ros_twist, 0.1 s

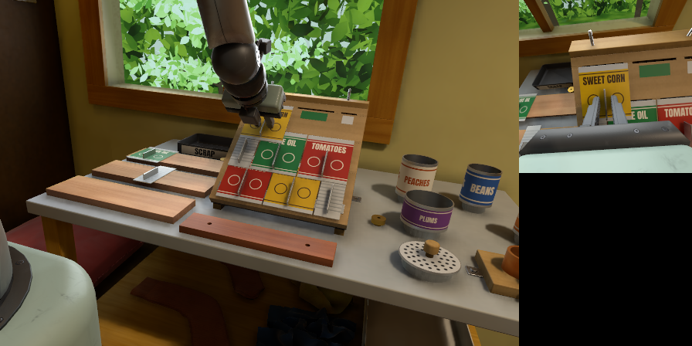R 681 -41 167, 81 0 -59, 0 -100 0, 20. Base. Camera -46 -257 326, 90 27 -34, 31 -95 6

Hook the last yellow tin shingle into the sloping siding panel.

twist: {linear: {x: -0.006, y: 0.005, z: 0.010}, angular: {x: 0.00, y: 0.00, z: 0.00}}
gripper: {position: 0.020}
cmd_vel: {linear: {x: 0.000, y: 0.000}, angular: {z: 0.00}}
